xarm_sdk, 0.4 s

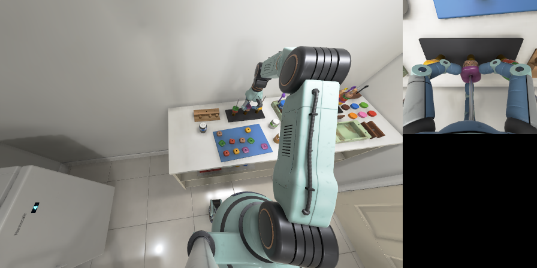R 601 -80 77, 0 0 -100, 37 93 0, 35, tips 0 -25 132, 23 13 132, -22 12 132. Base. Camera 35 211 731, 49 0 -87, 1 -100 0
arm.set_servo_cartesian([601.5, -80.3, 77.2, -180.0, 0.3, 158.0])
arm.set_gripper_position(211)
arm.move_thumb(0.0, -25.2, 131.9)
arm.move_index(23.3, 12.7, 132.2)
arm.move_middle(-22.3, 11.9, 132.3)
base.move(0.0, 0.0, 0.0)

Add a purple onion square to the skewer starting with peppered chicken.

arm.set_servo_cartesian([601.4, -80.3, 77.4, -180.0, 0.3, 158.0])
arm.set_gripper_position(267)
arm.move_thumb(0.0, -30.5, 132.0)
arm.move_index(27.7, 15.0, 132.4)
arm.move_middle(-26.7, 14.0, 132.3)
